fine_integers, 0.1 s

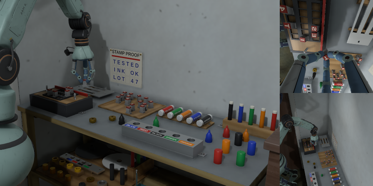R 412 173 123, 2 -6 -100, 97 -24 3, 12, tips 0 -15 146, 10 6 145, -13 8 147. Base. Camera -409 -1071 517, 65 70 -29, 74 -68 1
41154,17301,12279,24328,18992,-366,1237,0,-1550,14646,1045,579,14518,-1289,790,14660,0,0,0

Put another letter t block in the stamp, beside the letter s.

38963,20504,12280,20440,23102,-582,0,0,-480,14143,-13,14,13868,6,-183,13856,-7,3,0
